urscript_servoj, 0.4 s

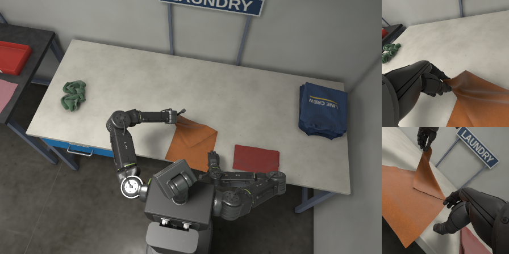R joints 58 51 -109 139 -15 -80 96, 382 -102 889, 34 7 -94, 92 20 34, 50, tips 13 8 105, 18 70 105, 3 71 105, -11 71 102, -24 72 92. L joints 103 32 -125 98 65 -62 132, 575 146 939, 6 -32 -94, -65 -73 21, 0, tips 12 -36 105, 23 -42 106, 3 -38 104, -10 -38 102, -23 -40 92. Torso joints 755. Base. Camera -221 -69 2467, 45 6 -89, 18 -98 2
servoj([1.0144, 0.8817, -1.8973, 2.4329, -0.2624, -1.3975, 1.6681]) # right
rq_move(98) # right
set_thumb([0.013, 0.008, 0.105]) # right
set_index([0.018, 0.070, 0.105]) # right
set_middle([0.003, 0.071, 0.105]) # right
set_ring([-0.011, 0.071, 0.102]) # right
set_little([-0.024, 0.072, 0.092]) # right
servoj([1.7964, 0.5566, -2.1784, 1.7167, 1.1405, -1.0766, 2.2966]) # left
rq_move(255) # left
set_thumb([0.012, -0.036, 0.105]) # left
set_index([0.023, -0.042, 0.106]) # left
set_middle([0.003, -0.038, 0.104]) # left
set_ring([-0.010, -0.038, 0.102]) # left
set_little([-0.023, -0.040, 0.092]) # left
set_torso([0.755])
set_base([0.000, 0.000, 0.0000])

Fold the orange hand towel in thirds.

rq_move(97) # right
set_middle([0.003, 0.070, 0.105]) # right
set_ring([-0.011, 0.070, 0.102]) # right
servoj([1.7941, 0.5556, -2.1769, 1.7085, 1.1407, -1.0741, 2.2917]) # left
set_thumb([0.015, -0.057, 0.096]) # left
set_index([0.017, -0.031, 0.101]) # left
set_middle([0.004, -0.035, 0.103]) # left
set_base([-0.002, 0.001, 0.0005])
